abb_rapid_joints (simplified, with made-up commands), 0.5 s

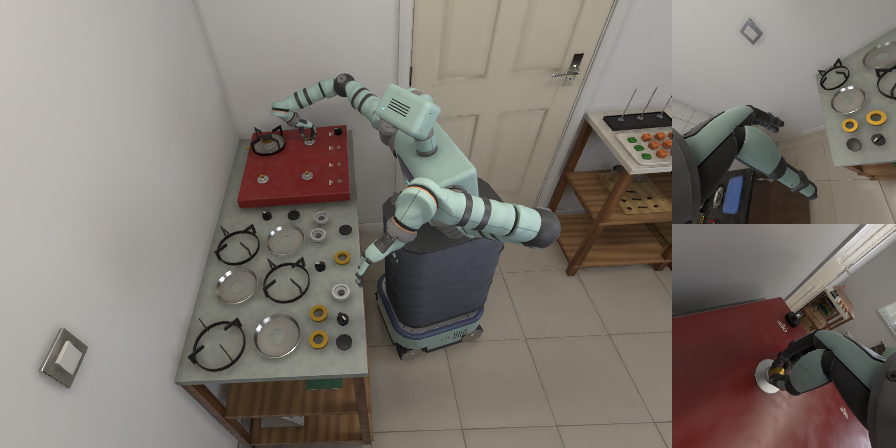R joints 91 97 -96 74 -127 142 -59, 383 -580 83, 0 0 -100, -100 6 0, 6, tips 12 30 104, 20 49 105, 5 49 105. L joints 62 134 -19 106 144 -94 59, 400 427 385, 0 0 -100, -97 -25 0, 81, tips 13 10 103, 18 -89 104, 3 -90 105. Torso joints 156. Base. Camera 564 926 1118, -11 -67 -73, -96 26 -9
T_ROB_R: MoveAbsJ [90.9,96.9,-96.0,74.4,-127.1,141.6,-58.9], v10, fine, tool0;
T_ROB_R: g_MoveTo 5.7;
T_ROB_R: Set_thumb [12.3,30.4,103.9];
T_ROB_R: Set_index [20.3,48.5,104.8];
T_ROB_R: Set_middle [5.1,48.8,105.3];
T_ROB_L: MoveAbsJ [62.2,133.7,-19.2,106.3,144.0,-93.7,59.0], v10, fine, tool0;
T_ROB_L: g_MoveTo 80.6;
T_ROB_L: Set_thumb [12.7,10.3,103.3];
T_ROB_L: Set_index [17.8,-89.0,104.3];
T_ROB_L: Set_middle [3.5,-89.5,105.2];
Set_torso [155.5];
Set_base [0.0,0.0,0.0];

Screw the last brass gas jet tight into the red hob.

T_ROB_R: MoveAbsJ [74.6,98.1,-82.4,59.1,-95.5,134.9,-14.1], v150, fine, tool0;
T_ROB_R: g_MoveTo 0.0;
T_ROB_R: Set_thumb [15.7,49.0,96.4];
T_ROB_R: Set_index [18.2,40.0,101.8];
T_ROB_R: Set_middle [4.7,40.1,100.9];
Set_base [-0.1,-0.1,0.0];
